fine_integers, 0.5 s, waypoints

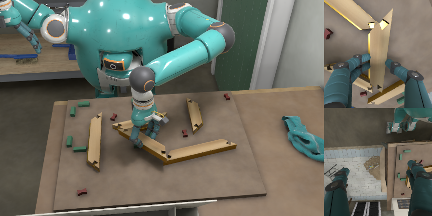R 291 -330 270, 0 0 -100, 0 100 0, 126, tips 0 -75 146, 12 74 147, -12 74 147. L 549 65 83, 1 0 -100, 72 -69 1, 31, tips 0 24 145, 12 -24 146, -12 -24 147. Base. Camera 1339 38 950, -73 7 -68, 10 100 0
29065,-32987,26981,8,31397,5,12610,0,-7488,14559,1152,7362,14674,-1152,7362,14674,54899,6523,8318,28874,12338,191,3111,0,2432,14510,1152,-2376,14638,-1152,-2401,14657,0,0,0

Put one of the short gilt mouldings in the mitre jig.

29071,-33003,26956,6,31400,12,12610,0,-7487,14559,1152,7360,14675,-1152,7361,14675,45199,-9047,7508,31178,3883,139,1650,0,1324,14140,1151,-1423,14410,-1152,-1557,14465,-6,14,0
